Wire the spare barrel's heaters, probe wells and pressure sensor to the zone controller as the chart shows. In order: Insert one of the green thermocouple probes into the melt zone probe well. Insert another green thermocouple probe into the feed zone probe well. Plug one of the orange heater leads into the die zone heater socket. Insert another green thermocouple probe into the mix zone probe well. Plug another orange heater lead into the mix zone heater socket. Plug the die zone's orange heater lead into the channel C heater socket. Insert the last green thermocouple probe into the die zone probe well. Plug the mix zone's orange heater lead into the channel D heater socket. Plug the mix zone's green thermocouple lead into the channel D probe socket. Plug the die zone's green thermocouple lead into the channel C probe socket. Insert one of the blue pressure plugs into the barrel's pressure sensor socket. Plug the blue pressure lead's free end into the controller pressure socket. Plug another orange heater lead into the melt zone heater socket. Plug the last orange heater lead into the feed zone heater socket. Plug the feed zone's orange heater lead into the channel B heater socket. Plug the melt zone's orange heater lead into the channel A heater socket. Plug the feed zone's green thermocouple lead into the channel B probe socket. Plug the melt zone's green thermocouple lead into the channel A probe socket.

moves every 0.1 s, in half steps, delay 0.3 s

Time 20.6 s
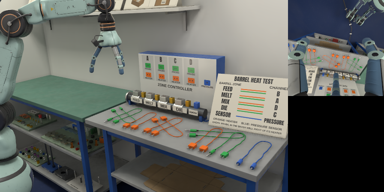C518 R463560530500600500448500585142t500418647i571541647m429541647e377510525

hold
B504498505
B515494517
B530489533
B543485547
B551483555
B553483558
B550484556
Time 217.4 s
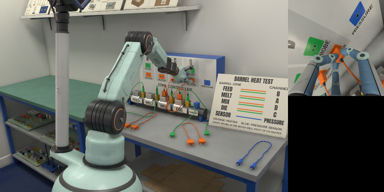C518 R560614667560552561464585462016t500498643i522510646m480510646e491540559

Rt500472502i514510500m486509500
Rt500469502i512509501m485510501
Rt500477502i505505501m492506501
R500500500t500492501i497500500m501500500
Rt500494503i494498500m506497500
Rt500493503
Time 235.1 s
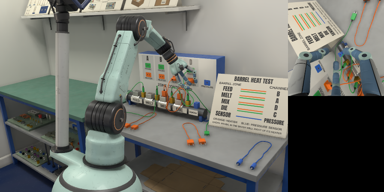C518 R555608610552584485428553545042t500471647i525514647m476515647e487525545

R530556449490576505500
R532562448487578502500
R533570446485576503500
R532578448485570503500
R529586451485562503500
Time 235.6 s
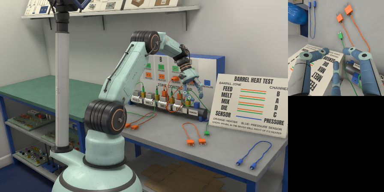C518 R562622594522584450474555579042t500471647i525514647m476515647e501544557

R524588457486546504500
R516582466488528505500
R508562478492512503500
R503538490495504503500
R501516496
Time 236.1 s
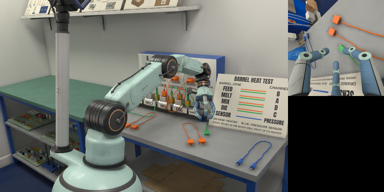C518 R568642583492576436510564576042t500471647i525514647m475515647e516568560

hold
hold
hold
R500512497501498498500
R498524493
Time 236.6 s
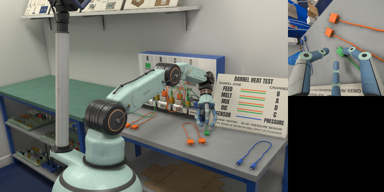C518 R569649580488574434512567573042t500471647i525514647m476515647e519577561

R497528492501498498500
R498530490
R499524492
R500518494t500505500i495497500m505497500
R500512497
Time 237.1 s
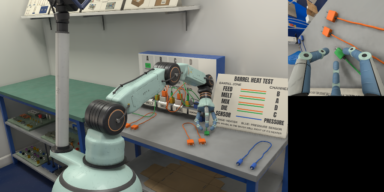C518 R568654579490575434511567574042t500471647i525514647m476515647e519576561

R500508500t500505500i495497500m505497500
R500506500t500505500i495497500m505497500
R500506500t500505500i495498500m505497500
R500508500t500505500i499501500m501500500
R498508499t500505500
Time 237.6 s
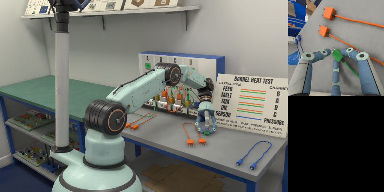C518 R568658578490575434511566574030t500477647i520511647m480511647e519577561

Rt500505500
Rt500505500
Rt500505500m501503500
Rt500505500
Rt500505500
